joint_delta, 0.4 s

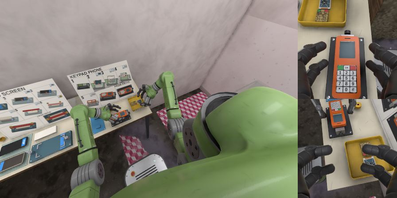R joints 20 -19 75 49 100 -138 57, 498 -163 115, 13 70 -70, 98 -18 0, 45, tips 18 -31 131, 18 31 131, -18 30 130, -18 -30 130. L joints -2 -12 55 60 87 -122 52, 494 8 56, 0 -70 -72, -100 1 0, 74, tips 18 45 147, 18 -45 147, -18 -45 147, -18 45 147. Torso joints 699. Base. Camera 98 -33 716, 52 -26 -81, -45 -89 0

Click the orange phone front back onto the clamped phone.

R500499500500500500500500t500500501i500500500m500500500r500500500 L510480558504536450560501t500500500i500500500m500501500r500500500 B500500500
